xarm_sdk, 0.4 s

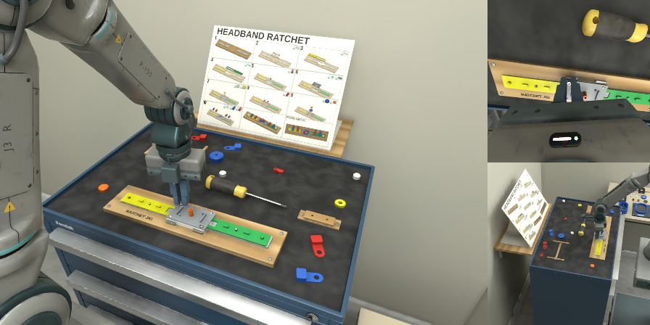R 431 6 37, 1 0 -100, 27 -96 0, 8. Base. Camera -39 -368 538, 74 35 -57, 43 -90 0
arm.set_servo_cartesian([431.1, 5.5, 37.0, -180.0, -0.5, 15.5])
arm.set_gripper_position(59)
base.move(0.0, 0.0, 0.0)

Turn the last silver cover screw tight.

arm.set_servo_cartesian([430.7, 3.3, 36.9, -180.0, -0.5, -8.4])
arm.set_gripper_position(2)
